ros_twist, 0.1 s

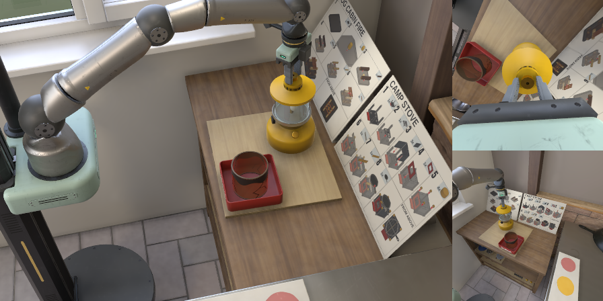R 728 61 1067, 1 0 -100, 74 68 1, 36. Base. Camera 329 -1199 2209, 10 66 -74, 98 -20 -5

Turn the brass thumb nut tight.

twist: {linear: {x: 0.000, y: 0.000, z: 0.000}, angular: {x: 0.00, y: -0.01, z: 2.06}}
gripper: {position: 0.036}
cmd_vel: {linear: {x: 0.000, y: 0.000}, angular: {z: 0.00}}
